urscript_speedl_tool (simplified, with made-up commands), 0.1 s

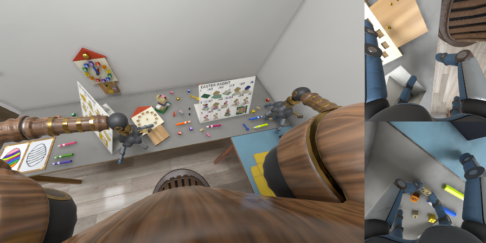R 704 832 498, 0 100 0, -100 0 -2, 26, tips 0 -22 178, 116 0 177, 0 24 178, -121 0 175. L -285 754 267, 0 100 0, 84 0 -55, 80, tips 0 49 179, 143 0 160, 0 -50 179, -146 0 158. Base. Camera 857, 0 87 49, 100 0 0

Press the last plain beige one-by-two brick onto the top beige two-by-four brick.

right: speedl(in_tool([0.009, 0.039, -0.095, 0.00, 0.00, 0.00]), a=5)
right: rq_move(241)
right: set_thumb([0.000, 0.000, 0.000])
right: set_index([0.000, 0.000, 0.000])
right: set_middle([0.000, 0.000, 0.000])
right: set_ring([0.000, 0.000, 0.000])
left: speedl(in_tool([0.000, 0.000, 0.000, 0.00, 0.00, 0.00]), a=5)
left: rq_move(152)
left: set_thumb([0.000, 0.000, 0.000])
left: set_index([0.000, 0.000, 0.000])
left: set_middle([0.000, 0.000, 0.000])
left: set_ring([0.000, 0.000, 0.000])
set_base([0.000, 0.000, 0.00])
